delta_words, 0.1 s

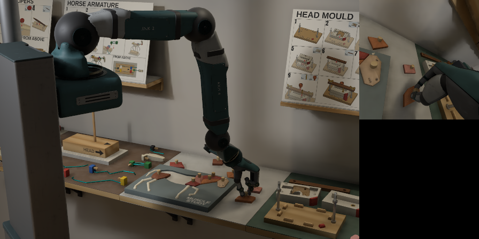R 203 790 1633, 0 100 0, 92 0 39, 2, tips 15 34 124, 16 58 126, 6 44 70. Camera 820, -1 31 95, 100 2 0

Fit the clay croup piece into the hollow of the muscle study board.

R up 6 tipaway 0 close 2t500504499i500497499m500500499
